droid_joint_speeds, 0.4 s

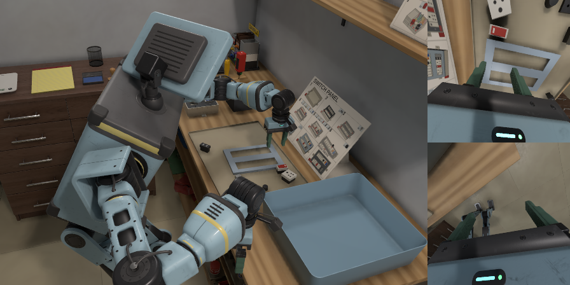R joints 132 72 -92 124 -80 97 -127, 401 -335 193, 0 0 -100, 0 -100 0, 110. L joints 100 44 -65 88 77 -102 -34, 566 288 110, 0 0 -100, -96 -27 0, 54. Torso joints 395. Base. Camera 332 -991 1027, -2 81 -59, 100 5 4

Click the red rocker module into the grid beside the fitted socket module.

[0.00, 0.00, 0.00, 0.00, 0.00, 0.00, 0.00, 0.00, -0.05, -0.42, -0.12, -0.37, -0.17, 0.15, 0.07, 0.51, 0.002, 0.000, 0.000, 0.000]
